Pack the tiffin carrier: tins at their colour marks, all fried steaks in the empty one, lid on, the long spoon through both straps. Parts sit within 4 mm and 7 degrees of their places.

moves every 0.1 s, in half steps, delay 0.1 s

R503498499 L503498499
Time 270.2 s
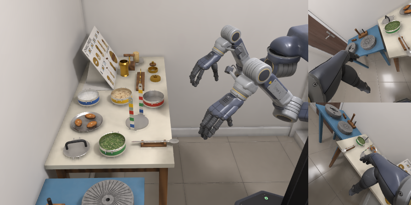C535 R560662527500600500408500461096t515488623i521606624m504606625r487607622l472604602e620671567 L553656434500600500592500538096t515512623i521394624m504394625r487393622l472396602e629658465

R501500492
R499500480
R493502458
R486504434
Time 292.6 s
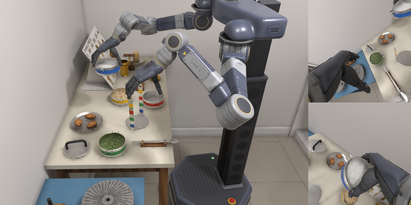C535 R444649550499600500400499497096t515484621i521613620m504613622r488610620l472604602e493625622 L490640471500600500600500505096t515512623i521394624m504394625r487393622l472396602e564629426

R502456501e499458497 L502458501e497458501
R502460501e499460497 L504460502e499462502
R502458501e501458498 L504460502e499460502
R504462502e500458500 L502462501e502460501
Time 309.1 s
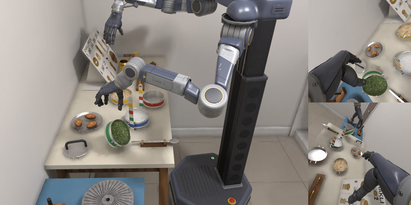C535 R450643612500600499471500404096t513473614i521621614m504622616r487622613l472616593e524611662 L456662489496600502590505456052t511483625i520422629m505410626r489405624l472400604e547628437

L505440509t504496500i501486498m499501500r498496498l500503502
L503472503t500493499i501479498m499504500r499499498
Lt500497500i501488499m499505500r500502499l500504502
Lt500497499i501494498m500505500r500504500l500501501
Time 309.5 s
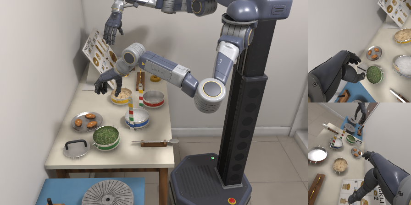C535 R449643612500600500471500404096t513473614i521621614m504622616r487622613l472616593e524611662 L456653490496600502589504454036t515467625i521413626m504419625r487403622l472404607e545624436

L503498499t500497500i500502499m500505500r500505500l500502501
Lt500498500i500504500m500505500r500505500l501505502
Lt500499500i500505500m500505500r500505500
Lt500498500i500505500m500505500r500505500l500505501
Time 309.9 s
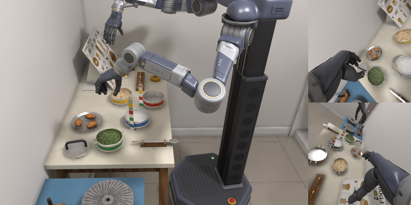C535 R450643612500600500471500404096t513473614i521621614m504622616r487622613l472616593e524611662 L456653490496600502589504454028t515464624i521416625m504426625r488410622l473410609e545624436

Li500505500m500505500r500505500l500504500
Li500505500m500505500r500505500l500504500
Lt500497500i500505500m500505500r500505500l500505500
Li500505500m500505500r500505500l500505500
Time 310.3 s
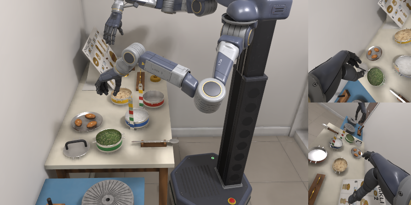C535 R449643612500600500471500404096t513473614i521621614m504622616r487622613l472616593e524611662 L456653490496600502589504454021t515462625i521422625m504432625r488416622l473416609e545624436

Lt500497500i500505500m500505500r500505500l500505500
Lt500497500i500505500m500505500r500505500l500504500
Lt500497500i500505500m500505500r500505500l500505500
Lt500497500i500505500m500505500r500505500l500505500
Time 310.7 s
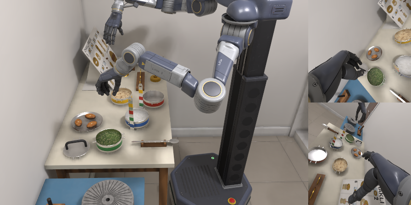C535 R449643612500600500471500404096t513473614i521621614m504622616r487622613l472616593e524611662 L456653490496600502589504454010t515459625i521429625m504438625r488423622l473422609e545624436

Li500505500m500505500r500505500l500505500
Li500505500m500505500r500505500l500505500
Li500505500m500505500r500505500l500505500
Li500505500m500505500r500505500l500505500
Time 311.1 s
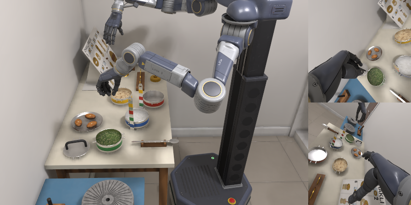C535 R449643612500600500471500404096t513473614i521621614m504622616r487622613l472616593e524611662 L456653490496600502589504454002t515457625i521435625m504445625r488429622l473429609e545624436

L503504499500502500500t500514500i500501500m500491500r500506500l500504500
L500512500500504500500t500522500i500491500m500483500r500496500l500494500
L496528498500510500500t500528500i500482500m500474500r500488500l500485500
L493546497500518500500t499528500i500476500m500475500r500480500l500481500
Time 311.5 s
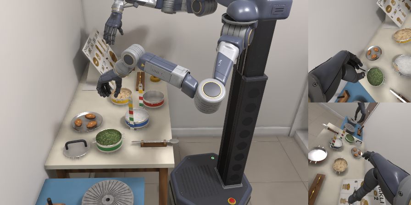C535 R450643612500600500471500404096t513473614i521621614m504622616r487622613l472616593e524611662 L456657490497600502587504451034t515477625i521428626m504429626r488427622l472424610e545625437

L488564497500524500500t500527500i500474500m500474500r500476500l500480497
L484576496499528502500t500526498i500478499m500474499r500477500l500482494
L483584495499530502500t501523494i500476493m500473494r500481497l500480489e486524523
L483586495500530500500t500522491i500479490m500478491r500477491l499476483
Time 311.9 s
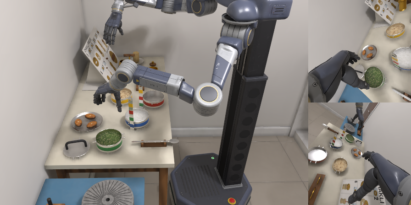C535 R449643612500600500471500404096t513473614i521621614m504622616r487622613l472616593e524611662 L452673489497600503575504434096t516511623i521396624m504394624r488398621l472398604e543631441

L484580496500530500500t499518490i500482490m500486492
L486572497499528502500t497511493m500491494r500488494l499491493
L491558496499522502500t500505496r500493496l500498498
L494536498499514502500
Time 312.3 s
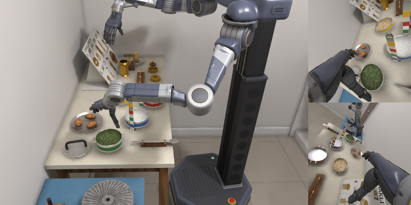C535 R449643612500600500471500404096t513473614i521621614m504622616r487622613l472616593e524611662 L448689488498600504560504420096t514528613i521378614m504378615r487379613l471381591e538635447

L498518499499508502500
L501506498
L503500497500500500500
L503498499
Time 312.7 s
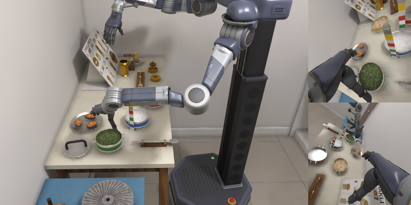C535 R450643612500600500471500404096t513473614i521621614m504622616r487622613l472616593e524611662 L448692488498600504557504418096t515529613i521378614m504378615r487377611l472383592e537636449

hold
L503502499
L503510499
L503524499
L503538499500502500500e493506512
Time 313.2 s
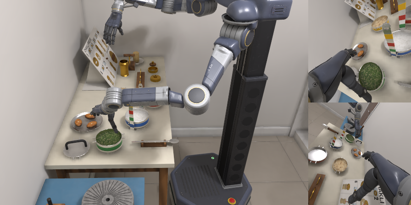C535 R449643612500600500471500404096t513473614i521621614m504622616r487622613l472616593e524611662 L448693488498600504557504418096t515529613i521378614m504378615r487377611l472383592e537637450

L503550499e491508516
L503554499500502500500
L503552499
L504550500499502502500
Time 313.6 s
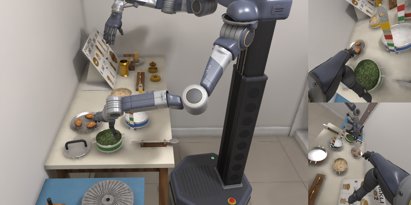C535 R449643612500600500471500404096t513473614i521621614m504622616r487622613l472616593e524611662 L448705488498600504556504417096t515529613i521378614m504378615r487377611l472383592e536640454

L504546500
L503532499500502500500
L503518499
hold
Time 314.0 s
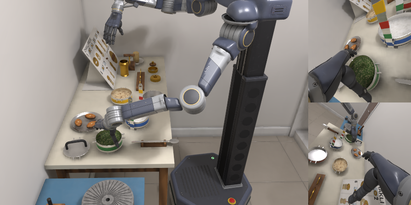C535 R449643612500600500471500404096t513473614i521621614m504622616r487622613l472616593e524611662 L448713488498600504555504416096t515529613i521378614m504378615r487377611l472383592e534642457

hold
hold
hold
L504500502t500499501i500504503m500503502r500504503l500504504
Lt500497502i500506504m500504504r500505504l500505505
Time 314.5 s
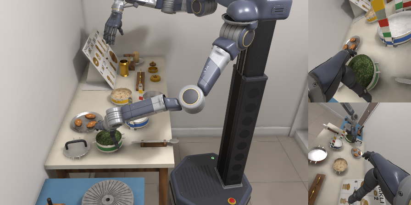C535 R449643612500600500471500404096t513473614i521621614m504622616r487622613l472616593e524611662 L448714488498600504555504417096t515529613i521379615m504378615r487378612l472384593e534642458

Lt500497502i500506504m500504503r500505504l500505505
L503500499t500496502i500506503m500505503r500506504l500505504
Lt500497502i500505503m500505503r500506504l500504503
Lt500497502i500504503m500504503r500506503l500508505
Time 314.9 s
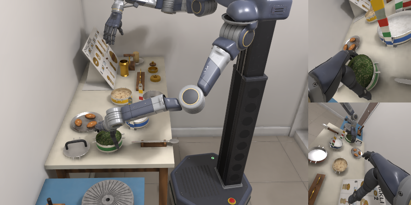C535 R449643612500600499471500404096t513473614i521621614m504622616r487622613l472616593e524611662 L448714488498600504555504417096t515524616i521386619m504385620r488385617l472391599e534642458

Lt500496502i500498499m500504503r500506503l500507505
L503498499t500496503m500505503r500506503l500505503
Lt500495503m500505503l500504502
Lt500486504i500510504m500504500r500502501l500496498
